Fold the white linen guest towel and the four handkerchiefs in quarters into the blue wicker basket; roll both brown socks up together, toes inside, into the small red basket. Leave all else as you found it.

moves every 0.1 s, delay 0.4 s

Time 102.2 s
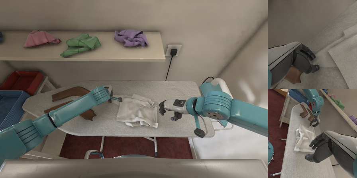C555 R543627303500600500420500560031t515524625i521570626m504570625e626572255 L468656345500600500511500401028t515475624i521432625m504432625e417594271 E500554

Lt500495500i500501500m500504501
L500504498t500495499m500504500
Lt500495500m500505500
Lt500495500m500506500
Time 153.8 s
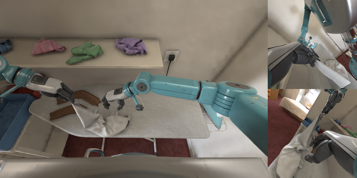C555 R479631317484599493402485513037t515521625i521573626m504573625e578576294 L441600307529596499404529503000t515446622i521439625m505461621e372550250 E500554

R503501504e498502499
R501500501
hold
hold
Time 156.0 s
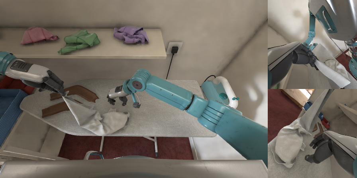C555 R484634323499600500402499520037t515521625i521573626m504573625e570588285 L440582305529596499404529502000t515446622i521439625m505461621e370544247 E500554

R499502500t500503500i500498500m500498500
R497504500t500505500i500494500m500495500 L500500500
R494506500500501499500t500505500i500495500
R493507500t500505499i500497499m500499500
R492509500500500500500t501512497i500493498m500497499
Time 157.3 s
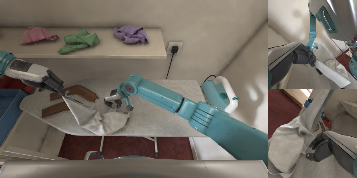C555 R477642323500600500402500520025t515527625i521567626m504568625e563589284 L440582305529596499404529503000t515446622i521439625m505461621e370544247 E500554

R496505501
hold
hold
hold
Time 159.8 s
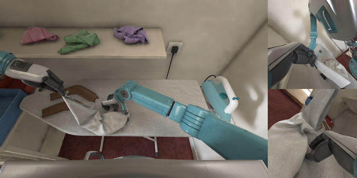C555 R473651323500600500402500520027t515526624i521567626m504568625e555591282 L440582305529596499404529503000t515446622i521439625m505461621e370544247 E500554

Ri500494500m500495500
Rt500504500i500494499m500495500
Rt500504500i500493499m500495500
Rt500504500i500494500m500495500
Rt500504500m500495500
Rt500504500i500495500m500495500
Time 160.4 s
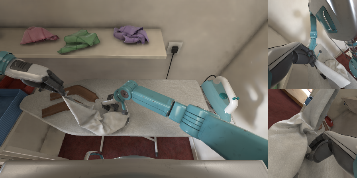C555 R472651323500600500402500520022t515527624i521564626m504564625e555591282 L440582305529596499404529503000t515446622i521439625m505461621e370544247 E500554

Rt500505500i500494500m500495500
Rt500501500i500494500m500495500
Ri500494500m500495500
R500503500i500493499m500495500
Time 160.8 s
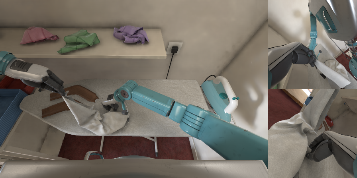C555 R473651323500600500402500520014t515529624i521558626m504558625e555591282 L440582305529596499404529503000t515446622i521439625m505461621e370544247 E500554

Rt500503500i500496499
Rt501515496i499492497m500497498
Rt502526491i498487494m501494496
Rt504534486i497481490m501491494
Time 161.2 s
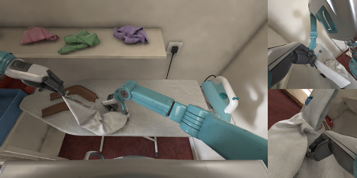C555 R473651323500600500402500520008t515529625i521552626m504552626e555591282 L440582305529596499404529503000t515446622i521439625m505461621e370544247 E500554

R500503500i497481490
hold
Rt504530486i497480489
Rt504530486m500496498
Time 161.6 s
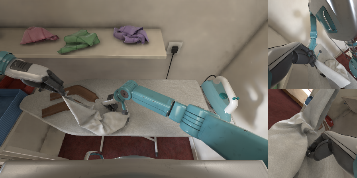C555 R473651323500600500402500520000t515534624i521547624m504547624e555591282 L440582305529596499404529503000t515446622i521439625m505461621e370544247 E500554

R500504499
Rm500496499
Rm500499500
R500503500
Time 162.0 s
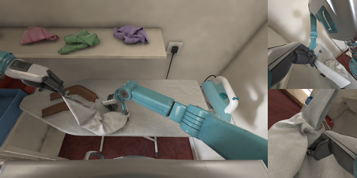C555 R473652323500600500402500520000t515536624i521547625m505542621e555591282 L440582305529596499404529503000t515446622i521439625m505461621e370544247 E500554

hold
Rt504529487
hold
R500503500
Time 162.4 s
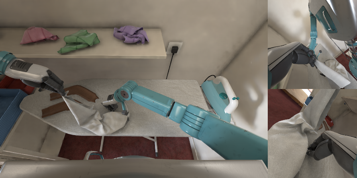C555 R473652323500600500402500520000t514537623i521547625m505539620e555591282 L440582305529596499404529503000t515446622i521439625m505461621e370544247 E500554

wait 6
R501500501
R501498501
R502495502
R503491503
R504489503
R504487503
R503486504
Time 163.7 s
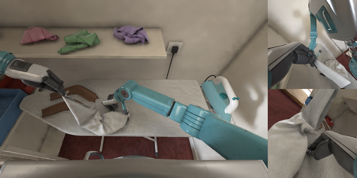C555 R473651323500600500402500520000t515538623i521548625m505540621e556591282 L441582305529596499404529503000t515446622i521439625m505461621e370544247 E500554

R504487504
R504489503
R503490503
R502492502
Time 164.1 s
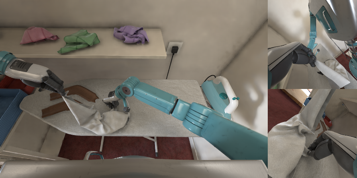C555 R475646325500600500402500520000t515538623i521548625m505540621e558590284 L440582305529596499404529503000t515446622i521439625m505461621e370544247 E500554

R501494502
hold
hold
hold
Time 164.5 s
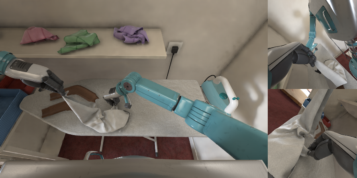C555 R476641326500600500402500520000t515538623i521548625m505540621e560588285 L440582305529596499404529503000t515446622i521439625m505461621e370544247 E500554

hold
hold
hold
hold
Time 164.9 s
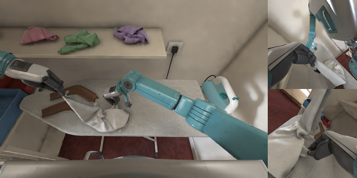C555 R476640327500600500402500520000t515538623i521548625m505540621e560588286 L440582305529596499404529503000t515446622i521439625m505461621e370544247 E500554

hold
R504496500500501501500 L501499501500499500500
R508492501 L501497502500498500500
R513488502501502501500 L502495502500497500500
R516484503501503502500 L502494502500496500500
R520481502501503503500 L503493503500495500500
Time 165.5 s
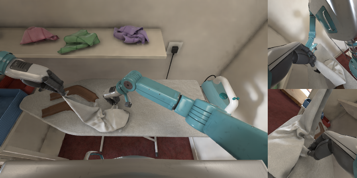C555 R476640327500600500402500520000t515538623i521548625m505540621e560588286 L440582305529596499404529503000t515446622i521439625m505461621e370544247 E500554

R523479502501503503500 L504492504500495499500
R524478502500504503500 L504492504500495499500
R524477501500504503500 L504492504500494500500
R524478500501504503500 L504493504500494500500
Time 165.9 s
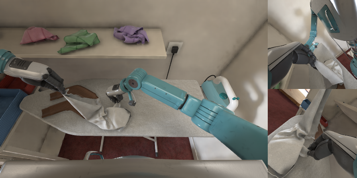C555 R481635327498600501403498524000t515538623i521548625m505540621e567588285 L441580306529596501404529498000t515446622i521439625m505461621e370543247 E500554

R524479500501504504500 L504494503501494500500
R524479500500504503500 L504495503500494500500
R524479500500503503500 L505496503500494500500
R524480500501503503500 L505498503500495500500
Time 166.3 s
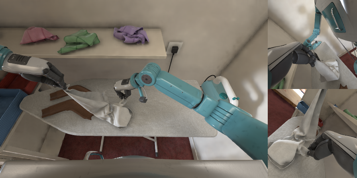C555 R491625328493600503405493529000t515538623i521548625m505540621e578588284 L443577308529596503405530490000t515446622i521440625m505461621e370542246 E500554

R525480499501504503500 L505499503500495500500
R525480498501503502500 L505499503500495499500
R525480498500502502500 L505499502500496499500
R525481497500502502500 L505500503500496500500
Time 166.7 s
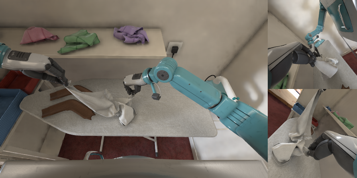C555 R502616328488599505407487534000t515538623i521548625m505540621e589586282 L445575309529596506406530482000t515446622i521440625m505461621e370541246 E500554

R525481496501503502500 L505500503500496500500
R525481495501503502500 L506500503501496500500
R525481495501502502500 L506500502501497500500
R525481494500502502500 L506500502500497500500
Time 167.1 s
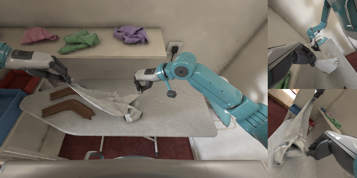C555 R511608328485599507409484538000t515538623i521548625m505540621e599583278 L447574311529595507408530476000t515446622i521440625m505461620e370541246 E500554

R525482493500502502500 L505500502500496500500
R525482492501502502500 L506500502500496500500
R525482491501503502500 L506500502500496500500
R525482491 L507500502500497500500
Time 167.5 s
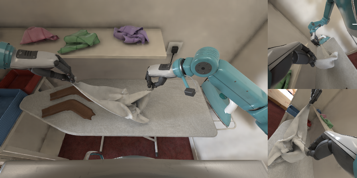C555 R523598326482598509411480541000t515538623i521548625m505540621e609579274 L449574312529595510409530471000t515446622i521440625m505461620e370542247 E500554

R526482490500502501500 L507500502500497500500
R526483490501503502500 L507500502500496500500
R526483489501503502500 L507500502500496500500
R526483488500502502500 L507500501500496500500
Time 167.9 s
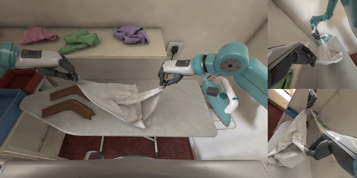C555 R534590322479597511414476545000t515538623i521548625m505540621e619573267 L452574313528595511411530465000t515446622i521440625m505461620e370543248 E500554

R526484488500502502500 L507500501500496500500
R524486489501502502500 L506500501500497500500
R520488490501502502500 L505499501500497500500
R515490492 L504500501
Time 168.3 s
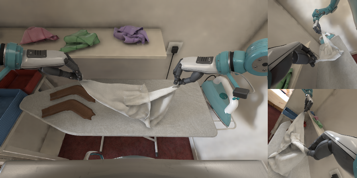C555 R546583318478597514416474548000t515538623i521548625m505540621e629564257 L455574314527595513413530460000t515446622i521440625m505461620e371544249 E500554

R510493494 L503500501500499500500
R505497497
hold
hold
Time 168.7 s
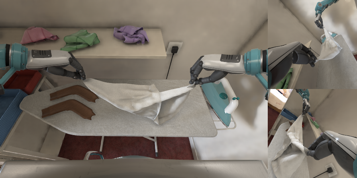C555 R555577313476596515418471549000t515538623i521548625m505540621e637550245 L457574314527595514415530456000t515446622i521440625m505461620e371545251 E500554

hold
R500499500 L500499500
R500494500e500492499 L500494500e500497499
R500486500e500486499 L500486499e501492499
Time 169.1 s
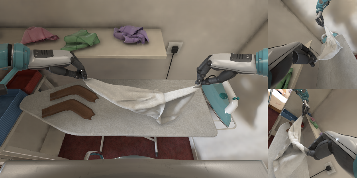C555 R559574311475596515418471550000t515538623i521548625m505540621e639542241 L458574315526595514416530455000t515446622i521440625m505461620e372545252 E500554

R501478500e499485499 L500479499e502488500
R500474500e499487500 L500474500e502486501
R500474500500501500500e499486500 L500473501e502485501
R500477501e499486500 L500478500e502486500
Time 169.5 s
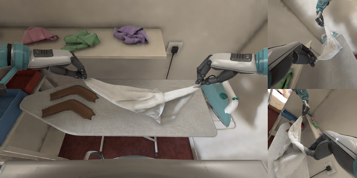C555 R559574311475596515418471550000t515538623i521548625m505540621e639541241 L458574315526595514416530455000t515446622i521440625m505461620e372545252 E500554

R500480500e499486500 L500480500e502486500
R500481500e499486500 L500481500e502487500
R500486500e499488500 L500486500e502489499
Re499494500 L500494500e502496499
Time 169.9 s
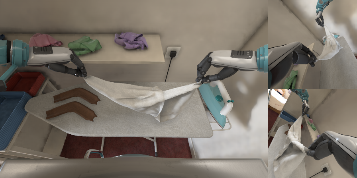C555 R559573313475596516419470550000t515538623i521548625m505540621e639544242 L458572316526595514416530455000t515446622i521440625m505461620e373549253 E500554

hold
hold
hold
hold
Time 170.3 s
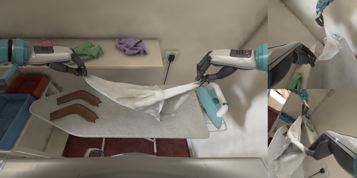C555 R559573314475596516419471551000t515538623i521548625m505540621e638547243 L458573317526595514416530455000t515446622i521440625m505461620e374552254 E500554

hold
hold
hold
hold
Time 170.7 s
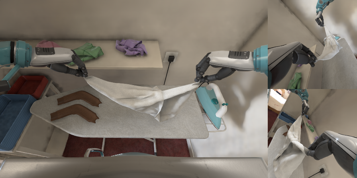C555 R559574314475596516419471551000t515538623i521548625m505540621e638548243 L458574317526595514416530455000t515446622i521440625m505461620e374553254 E500554

hold
L499500500
R502499500 L497500500
R504499500 L496500500
R505500500 L495500500
R505500500 L495500500
R505500500 L495500500
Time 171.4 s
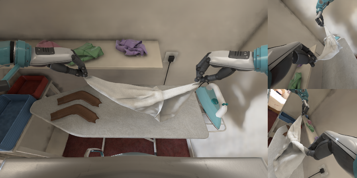C555 R559574314475596516419471551000t515538623i521548625m505540621e638548243 L458574317526595514416530455000t515446622i521440625m505461620e374553254 E500554

R505500500 L495500500
R505500500 L495499500
R505500500e502479496 L495499500
R505499500 L495500500
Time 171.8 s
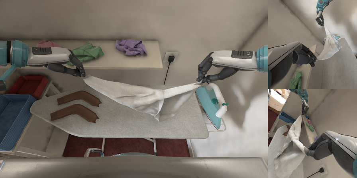C555 R561574314475596516419470551000t515538623i521548625m505540621e639545242 L456574317526595514416530455000t515446622i521440625m505461620e373552253 E500554

R505499500 L495500500
R505500499 L494500500
R505500500 L495500501
R505500500 L495500501
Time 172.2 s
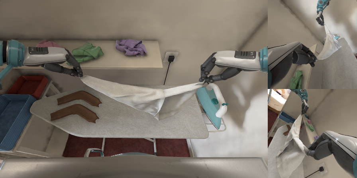C555 R563574314475596516419471551000t515538623i521548625m505540621e639538240 L454574317526595514416530455000t515446622i521440625m505461620e372550251 E500554

R505500500 L495500500
R505500500 L495500499
R505500500 L495500500
hold
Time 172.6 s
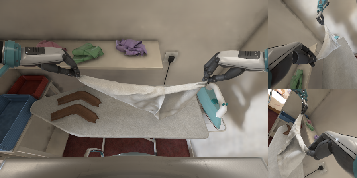C555 R565574314475596516419471551000t515538623i521548625m505540621e640530239 L452574317526595514416530455000t515446622i521440625m505461620e372549249 E500554

hold
hold
hold
hold
